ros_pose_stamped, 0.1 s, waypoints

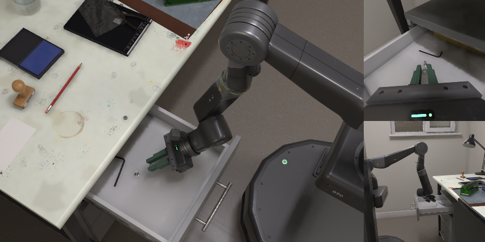R 292 -546 63, 57 -57 -59, -71 -70 0, 15. Camera 692 -268 1243, -43 -21 -88, -51 86 5
pose: {position: {x: 0.2923, y: -0.5462, z: 0.0629}, orientation: {x: 0.822, y: -0.343, z: 0.420, w: 0.173}}
gripper: {position: 0.0146}

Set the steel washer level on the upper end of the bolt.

pose: {position: {x: 0.3068, y: -0.5637, z: 0.0588}, orientation: {x: 0.822, y: -0.343, z: 0.420, w: 0.174}}
gripper: {position: 0.0108}
